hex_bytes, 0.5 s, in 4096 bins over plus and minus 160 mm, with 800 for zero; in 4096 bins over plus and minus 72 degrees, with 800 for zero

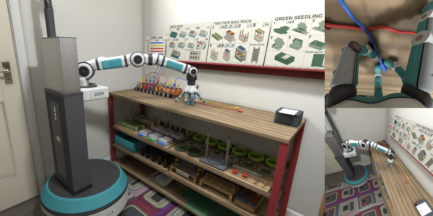R 222 392 1543, 0 100 3, -5 3 -100, 25, tips 0 -21 134, 112 -36 130, 14 15 134, -14 14 134, -112 -36 130. Base. Camera 1173, 1 27 96, 100 -2 0

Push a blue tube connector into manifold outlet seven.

8087E55C1800800800EC580081D7EF8008008007DB8087F38268107F2800800800800800800
